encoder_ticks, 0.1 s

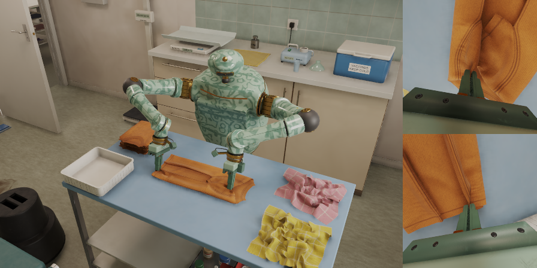R joints 128 32 -115 106 -114 80 -40, 575 -136 27, 26 1 -97, 97 1 26, 2. L joints 133 47 -118 115 -115 81 -46, 552 216 35, 25 0 -97, -97 -1 -25, 3. Torso joints 165. Base. Camera 1613 669 1001, -75 -41 -52, -48 88 -2
3504,2412,745,3255,752,2957,1594,2,3557,2577,702,3354,739,2967,1529,3,165,0,0,2048

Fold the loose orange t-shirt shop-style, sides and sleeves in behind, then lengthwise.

3506,2413,744,3257,756,2962,1590,3,3558,2582,701,3361,735,2967,1533,1,165,0,0,2048
